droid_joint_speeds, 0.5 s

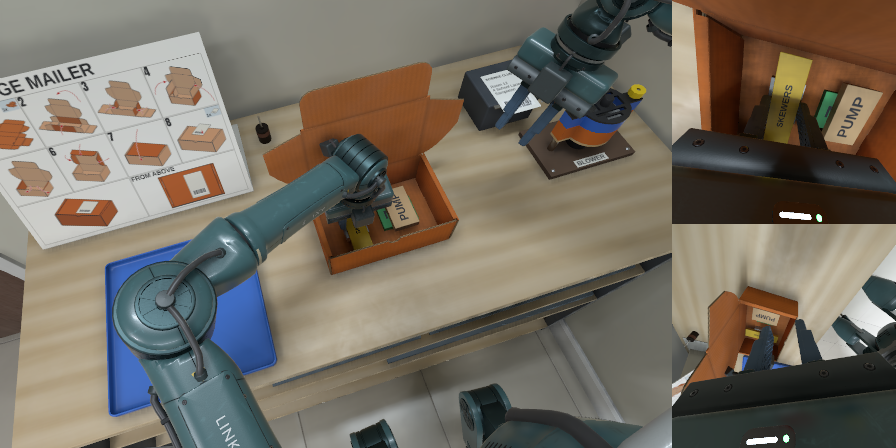R joints 120 39 -103 84 -57 88 -77, 499 -169 227, 0 26 -97, -86 -49 -13, 30. L joints 102 20 -110 84 -84 72 -117, 529 69 37, 13 0 -99, 0 -100 0, 35. Torso joints 300. Base. Camera 196 174 678, 46 -10 -88, -29 -96 -5

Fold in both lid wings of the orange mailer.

[0.00, 0.00, 0.00, 0.01, 0.00, 0.00, 0.00, 0.49, 0.07, 0.02, 0.04, 0.02, 0.05, 0.07, -0.01, 0.49, 0.000, 0.000, 0.000, 0.000]
